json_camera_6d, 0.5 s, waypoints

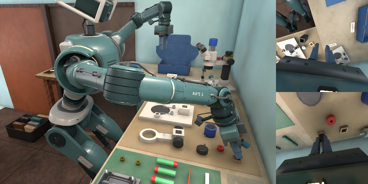R 324 196 619, 43 87 25, 31 -40 86, 13. L 144 -256 1096, 1 91 42, 73 -29 62, 22. Base. Camera 472, -1 -91 -41
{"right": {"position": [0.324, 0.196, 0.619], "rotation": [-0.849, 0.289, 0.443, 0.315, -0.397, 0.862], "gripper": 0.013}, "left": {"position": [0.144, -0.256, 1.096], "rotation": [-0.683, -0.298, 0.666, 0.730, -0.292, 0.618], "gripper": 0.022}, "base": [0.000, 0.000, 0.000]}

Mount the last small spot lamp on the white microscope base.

{"right": {"position": [0.298, 0.149, 0.628], "rotation": [-0.882, 0.343, 0.324, 0.171, -0.409, 0.896], "gripper": 0.000}, "left": {"position": [0.144, -0.256, 1.096], "rotation": [-0.685, -0.287, 0.669, 0.728, -0.289, 0.621], "gripper": 0.022}, "base": [0.000, 0.000, 0.000]}
